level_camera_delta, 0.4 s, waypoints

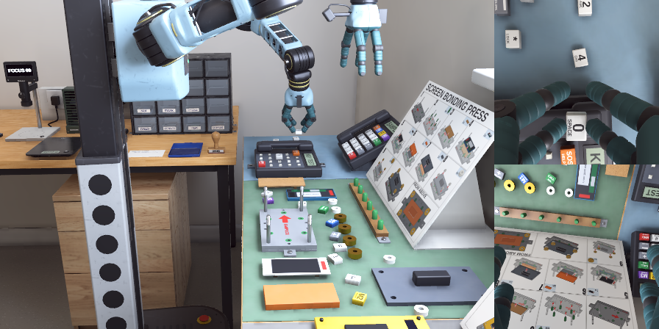R 255 172 1178, 0 100 0, -13 0 99, 112, tips 19 -66 131, 19 66 131, -19 66 131, -19 -66 131. L 150 401 1521, 3 95 31, 100 -2 -6, 12, tips 19 15 131, 19 -13 130, -19 -16 131, -19 16 131. Base. Camera 501, -1 33 95, 100 2 0

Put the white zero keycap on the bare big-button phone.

R500500500500500500500 L399515421500494502499i500500500m500503499r500497499 B500500500
